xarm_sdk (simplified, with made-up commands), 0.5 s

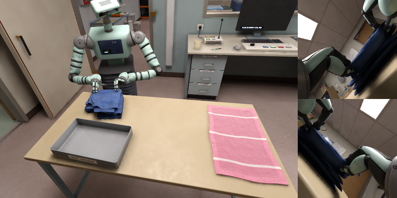R 543 -83 62, 92 6 -39, 38 15 91, 2, tips 14 27 105, 18 41 105, 3 43 107. L 544 57 63, 92 -7 -38, -36 16 -92, 0, tips 13 -28 104, 18 -40 105, 3 -40 106. Base. Camera 1455 242 653, -80 3 -60, 7 100 -5
right.set_servo_cartesian([543.3, -83.3, 61.9, 113.0, 6.5, 96.8])
right.set_gripper_position(25)
right.move_thumb(13.9, 27.2, 104.6)
right.move_index(18.2, 41.2, 105.2)
right.move_middle(3.4, 43.1, 106.9)
left.set_servo_cartesian([543.5, 56.9, 62.9, -112.4, 7.2, -97.4])
left.set_gripper_position(0)
left.move_thumb(13.3, -27.9, 104.1)
left.move_index(17.9, -40.2, 104.9)
left.move_middle(3.4, -40.4, 106.3)
base.move(0.0, 0.0, 0.0)

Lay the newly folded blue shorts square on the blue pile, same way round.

right.set_servo_cartesian([543.5, -83.7, 62.1, 112.9, 6.5, 96.8])
right.set_gripper_position(388)
right.move_thumb(11.9, 14.7, 103.9)
right.move_index(17.1, 64.2, 104.8)
right.move_middle(3.3, 63.2, 105.4)
left.set_servo_cartesian([543.8, 57.4, 62.9, -112.4, 7.3, -97.4])
left.set_gripper_position(408)
left.move_thumb(12.3, -12.1, 104.5)
left.move_index(17.7, -64.2, 105.0)
left.move_middle(3.4, -62.4, 105.0)
